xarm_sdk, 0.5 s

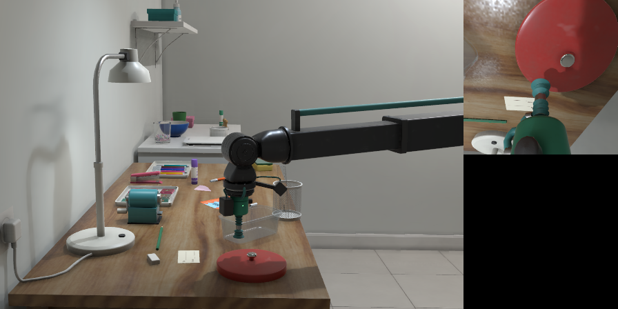R 495 917 59, 0 0 -100, -93 37 0, 40. Camera -283 1708 451, 70 -69 -19, -70 -71 1
arm.set_servo_cartesian([495.0, 916.6, 59.1, -180.0, 0.0, -111.6])
arm.set_gripper_position(850)

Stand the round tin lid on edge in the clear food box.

arm.set_servo_cartesian([495.0, 916.8, 45.7, -180.0, 0.1, -111.5])
